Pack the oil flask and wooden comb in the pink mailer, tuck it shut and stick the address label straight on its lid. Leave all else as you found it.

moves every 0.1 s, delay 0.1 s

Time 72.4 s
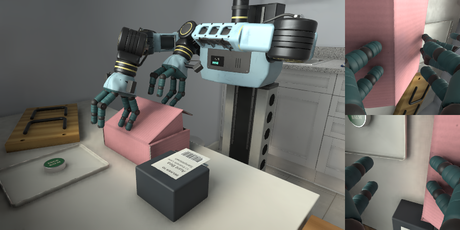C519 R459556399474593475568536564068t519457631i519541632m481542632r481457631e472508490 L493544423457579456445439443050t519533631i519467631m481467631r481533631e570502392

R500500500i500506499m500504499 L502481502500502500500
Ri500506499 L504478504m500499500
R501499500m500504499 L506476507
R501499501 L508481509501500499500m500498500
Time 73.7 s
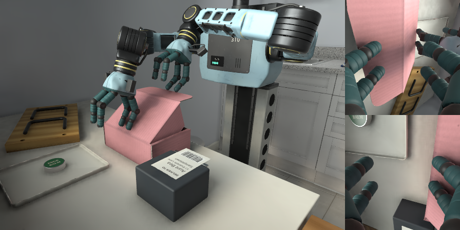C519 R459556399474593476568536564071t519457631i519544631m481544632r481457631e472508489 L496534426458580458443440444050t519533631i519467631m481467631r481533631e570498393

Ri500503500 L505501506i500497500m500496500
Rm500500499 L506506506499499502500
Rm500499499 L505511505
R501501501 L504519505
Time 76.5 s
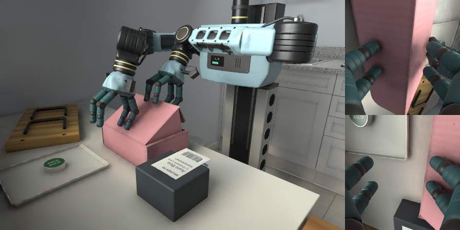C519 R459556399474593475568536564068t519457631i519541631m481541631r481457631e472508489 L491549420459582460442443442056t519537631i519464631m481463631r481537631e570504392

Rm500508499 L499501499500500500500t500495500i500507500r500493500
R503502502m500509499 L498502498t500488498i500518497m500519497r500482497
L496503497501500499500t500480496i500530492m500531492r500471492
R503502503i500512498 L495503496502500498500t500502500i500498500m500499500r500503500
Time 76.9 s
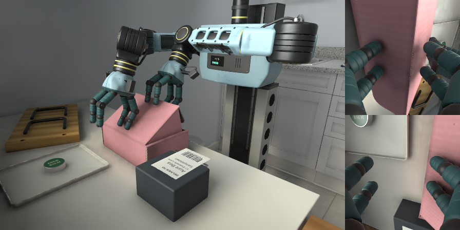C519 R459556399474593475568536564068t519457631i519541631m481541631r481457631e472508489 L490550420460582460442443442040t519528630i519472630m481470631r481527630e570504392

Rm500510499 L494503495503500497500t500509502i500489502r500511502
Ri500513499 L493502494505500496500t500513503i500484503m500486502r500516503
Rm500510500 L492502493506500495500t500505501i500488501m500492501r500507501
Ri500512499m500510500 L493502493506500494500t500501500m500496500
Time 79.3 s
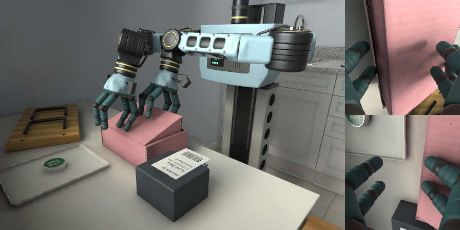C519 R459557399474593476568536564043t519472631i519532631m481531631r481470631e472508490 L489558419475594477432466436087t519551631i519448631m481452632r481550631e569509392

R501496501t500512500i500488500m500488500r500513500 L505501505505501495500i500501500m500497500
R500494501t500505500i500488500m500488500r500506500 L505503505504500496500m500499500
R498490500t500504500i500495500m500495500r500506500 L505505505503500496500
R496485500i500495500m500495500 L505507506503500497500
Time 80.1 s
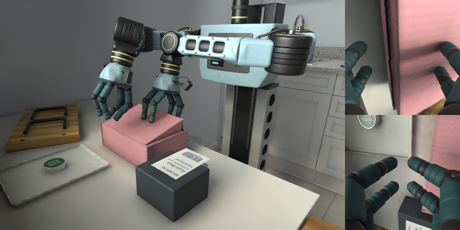C519 R457548400474593475568536564013t519485630i519515630m481515630r481486630e472504490 L492562422481597483429475434089t519553631i519449631m481449631r481553631e569511393

R489477508500501500500t500499501 L505517505t500491501i500513501m500513501r500486501
R492483506 L504514504t500490501i500514501m500514501r500485501
Lt500490500i500511500m500511500r500486500
L502501501t500496500i500503500m500503500r500493500
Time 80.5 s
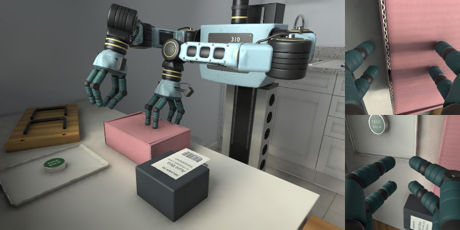C519 R453542402474593475568536564016t519484631i519516631m481516631r481484631e471501491 L493566423481597483429475434069t519547632i519462632m481462632r481545631e569513392

L502495501t500498500i500497500m500497500r500497501
L501484501t500501500i500493500m500493500r500500501
L501469500t500502500i500493500m500493500r500502500
L500458501t500505500i500490499m500490499r500507499
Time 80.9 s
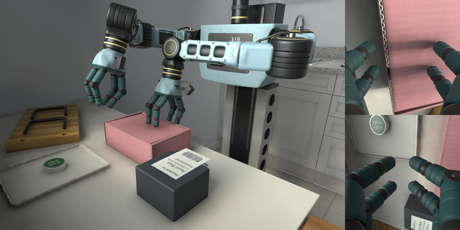C519 R453542402474593476568536564016t519484631i519516631m481516631r481484631e471501491 L494561423482597484429476434073t519546632i519457632m481457632r481544632e569511392

L500453501t500505500i500491499m500491499r500507499
L500459501i500494499m500494499
L501469501r500503500
L501481501
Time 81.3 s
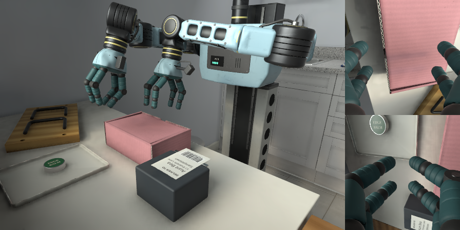C519 R453542402474593476568536564016t519484631i519516631m481516631r481484631e471501491 L494547423482597484429476434085t519551632i519450631m481450631r481550631e569505393

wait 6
R501499501
hold
hold
L505501495498500502500t500494500i500508500m500507500r500493500
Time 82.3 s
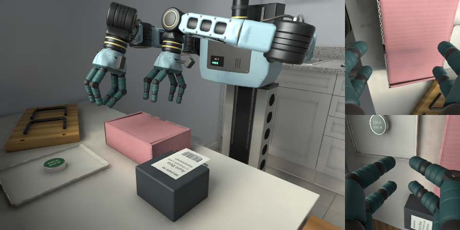C519 R453541402474593476568536564016t519484631i519516631m481516631r481484631e471501491 L494545423482597484429476434086t519551632i519449631m481449631r481551631e568504393

L510502488495500504500t500490500i500512500m500512500r500489500
L520506476491499509500t500490500i500512500m500512500r500489500
L528509464487499513500t500490500i500512500m500512500r500489500e545503480
L535512454483499517500t500489500i500512500m500512500r500489500e560506478
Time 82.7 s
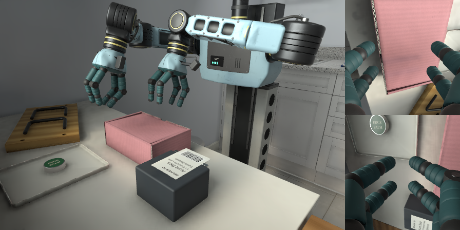C519 R453541402474593475568536564016t519484631i519516631m481516631r481484631e471501491 L498547416474593476432464436062t519540632i519462631m481461631r481540631e577505388

R502499500 L540513448481499518500t500489500i500511500m500511500r500489500e570507481
R506498502501500499500e503497497 L542514446480499519500t500495500i500505500m500505500r500495500
R511495504502499498500 L542515446480499519500t500495500i500504500m500505500r500495500
R521491507504499496500 L540516448481499519500t500496499i500505499m500505499r500495499
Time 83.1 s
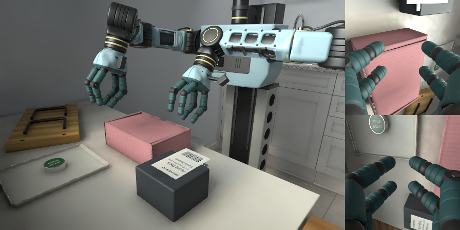C519 R455541402475594476568535564016t519484631i519516631m481516631r481484631e471500491 L511551396454577456444437446044t519530632i519471631m481471631r481531631e602508383

R529488510506499494500 L535519451482499517500t500489497i500516496m500516496r500484496
R535487512508498492500 L525525459486499513500t500495499i500506499m500506499r500494499
R535486512509498491500 L514531469490499509500t500501501i500497501m500497501r500502501
R529488510507498493500 L504530480494500505500
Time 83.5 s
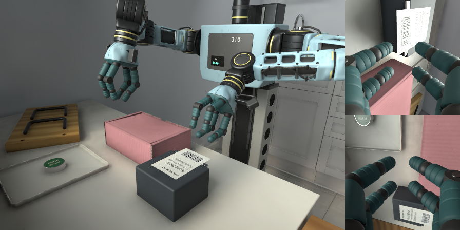C519 R466537405483597483569524568016t519484631i519516631m481516631r481484631e473498490 L520559381443560444457420458029t519524630i519479630m481479630r481523630e622514385

R521491508505499495500 L498524488
R511496506503500497500 L497514495r500502500
R505498504
hold
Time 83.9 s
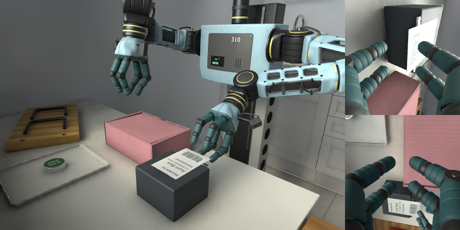C519 R471535407487598488570518569016t519484631i519516631m481516631r481484631e474497489 L519566378441557443459418460037t519526632i519473631m481473631r481527631e622517385

hold
hold
L496499498t500494500i500505500m500505500r500495500
L492499495
L489499492t500494500i500505500m500505500r500495500
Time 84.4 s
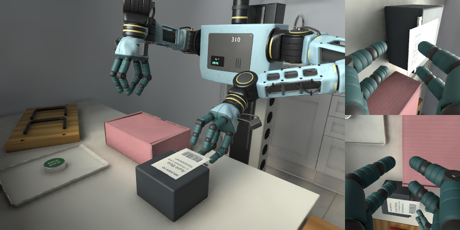C519 R471535407488598488570517569016t519484631i519516631m481516631r481484631e474497489 L519566377441557443459418460032t519524632i519475631m481475631r481525631e621517385

L489499492t500494500i500505500m500505500r500495500
L490499493t500494500i500505500m500505500r500495500
L492499494t500494500i500505500m500505500r500495500
L495499496t500494500i500505500m500505500r500495500
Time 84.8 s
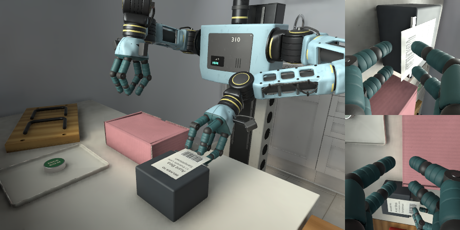C519 R471535407488598488570517569016t519484631i519516631m481516631r481484631e474497489 L515566374441557443459418460019t519516632i519481631m481481631r481519631e619517384

L497499498t500494500i500505500m500505500r500495500
L498499499t500494500i500505500m500505500r500495500
Lt500494500i500505500m500505500r500495500
Lt500494499i500505500m500505500r500495500
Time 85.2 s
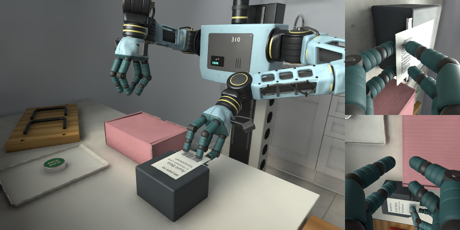C519 R471535407488598488570517569016t519484631i519516631m481516631r481484631e474497489 L514566373441557443459418460006t519509632i519487631m481487631r481514631e618517384

L500497501t500499499i500505500m500505500r500495500e498495499
L500493501i500501500m500505500r500495500
L500487501m500506500r500495500
L500482501i500499500r500495500
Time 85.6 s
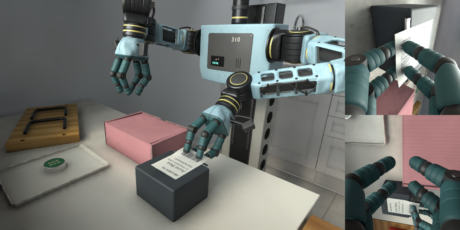C519 R471535407488598488570517569016t519484631i519516631m481516631r481484631e474497489 L514565373441557443459418460002t519508631i519490631m481492632r481509631e618515384

L500478502t500496498i500507497m500506497r500495497
L500473502t500492496i500513494m500511493r500489494
L500467502t500490495i500517492m500516490r500485491
L500460502i500514493m500514492
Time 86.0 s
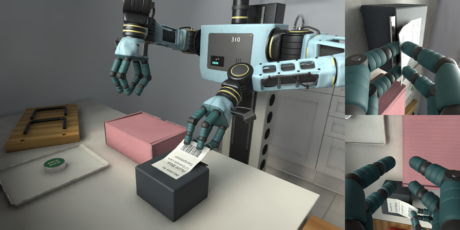C519 R471535407488598488570517569016t519484631i519516631m481516631r481484631e474497489 L514557373441557443459418460000t519505630i519493630m481494631r481506630e619513384

L498456504i500513494r500487493
L492457513
L484463525e473485496
L475476539e459488494
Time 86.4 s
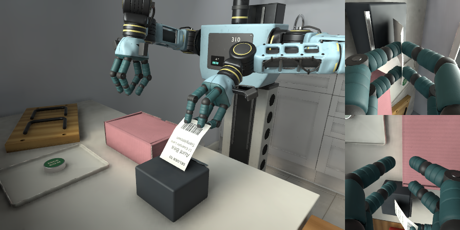C519 R471535407488598488570517569016t519484631i519516631m481516631r481484631e474497489 L512543375441557443459418460000t519505629i519493630m481494630r481506630e616508384

L468490548e444492496
L464500554500500500500e436498499
L463504556e433498504
L463505556
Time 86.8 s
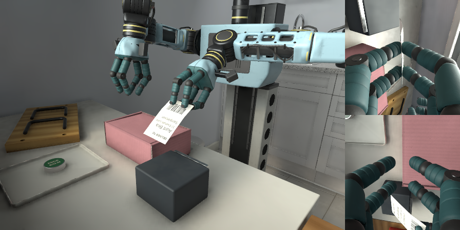C519 R471535407488598488570517569016t519484631i519516631m481516631r481484631e474497489 L502540391442558443459418460000t519505629i519493630m481494630r481506630e596506383

L464505556500500500500
L465504555
L467504553
L473503543
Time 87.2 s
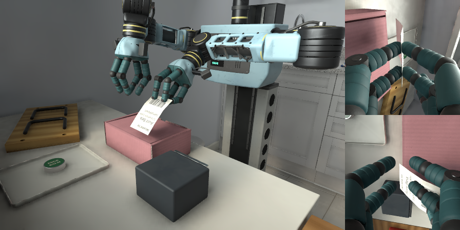C519 R471535407488598488570517569016t519484631i519516631m481516631r481484631e475497489 L490541409442558442459418460000t519505629i519493630m481494630r481506630e574507390

L481503531
L490501517
hold
hold
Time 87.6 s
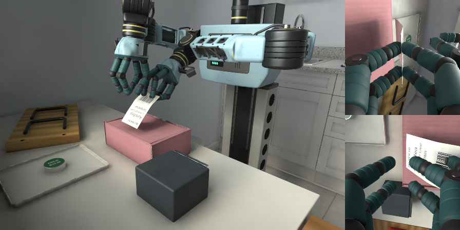C519 R471535407488598488570517569016t519484631i519516631m481516631r481484631e475497489 L483542419442558442459418460000t519505629i519493630m481494630r481506630e566508394

hold
hold
R501506501 L500504501
R501513501 L500508501
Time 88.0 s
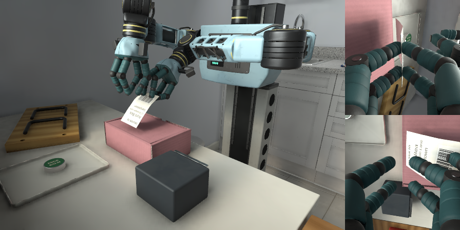C519 R471535407488598488570517569016t519484631i519516631m481516631r481484631e474497489 L483542419442558443459418460000t519505629i519493630m481494630r481506630e566508394

R501522501 L501513501
R501527502 L502515502500500501500
R501530502 L504515504e499502500
R501532502 L506515506499500501500e498498501
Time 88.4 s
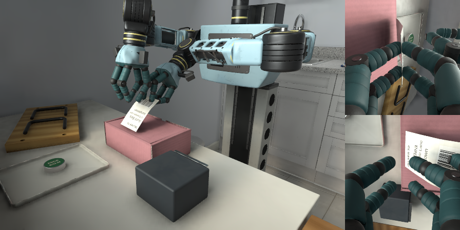C519 R471542407488598488570517569016t519484631i519516631m481516631r481484631e473501489 L483547420441557443459418460000t519505629i519493630m481494630r481506630e566510394

R501532502 L506513507499500501500e496495503
R501532502 L507514507499500501500e496496503
R501528502 L507514506e498497501
R501523502 L507513506499500501500i500514493m500513494e497498502
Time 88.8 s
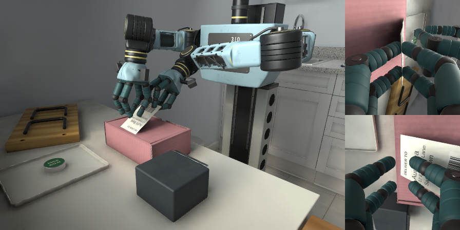C519 R471554407488598488570517569016t519484631i519516631m481516631r481484631e471506490 L485552422441556442460417461000t519505629i519493630m481494630r481506630e565508395

R501518501 L506512506499500501500e496496503
R501515501 L505511506499500502500e494496505
R501512501 L504510505499500501500e494495505
R501510501 L504508504499500501500e496495503
